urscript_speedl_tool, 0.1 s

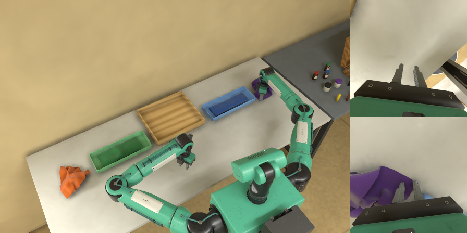R 528 1552 1450, 1 100 0, -34 0 -94, 23. L 13 1475 894, -1 100 0, 85 0 -53, 29. Base. Camera 1566, -2 77 64, 100 2 0

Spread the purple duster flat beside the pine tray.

speedl(in_tool([-0.003, 0.005, 0.015, 0.00, 0.00, 0.00]), a=5) # right
rq_move(200) # right
speedl(in_tool([0.000, 0.000, 0.000, 0.00, 0.00, 0.00]), a=5) # left
rq_move(189) # left
set_base([0.000, 0.000, 0.00])
